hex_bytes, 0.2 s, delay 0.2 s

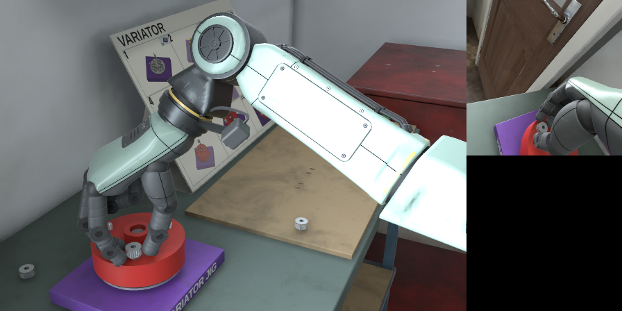R -122 385 552, 0 100 1, -98 0 -17, 19, tips 19 37 148, 31 75 150, 8 76 149, -13 50 71. Camera 1278, 0 43 90, 100 0 0

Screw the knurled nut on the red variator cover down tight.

7FB7FD80180A7FC3D9E8280C8428008007CB8008007CA80D8007FE810
